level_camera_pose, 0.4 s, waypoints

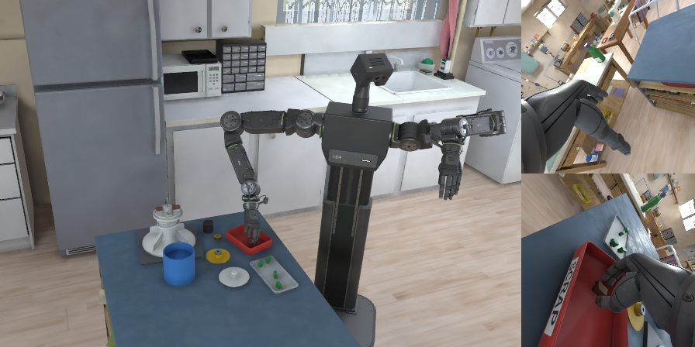R 13 1173 1752, -20 98 -7, 33 0 -94, 27, tips 12 19 104, 20 59 106, 6 59 105, -8 35 48, -19 34 44. L 618 764 1467, 0 100 0, 23 0 97, 81, tips 13 10 103, 18 -89 104, 3 -90 105, -11 -90 102, -24 -88 86. Base. Camera 1202, 2 45 89, 100 -4 0
R503793688480598493533500406027t500500500i500500500m500500500r500500500l500500500 L655691617500600500523500597081t500500500i500500500m500500500r500500500l500500500 B500500500

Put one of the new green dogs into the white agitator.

R510775672470595503562522425043t500492500i500508500m500509500r500499507l501499504
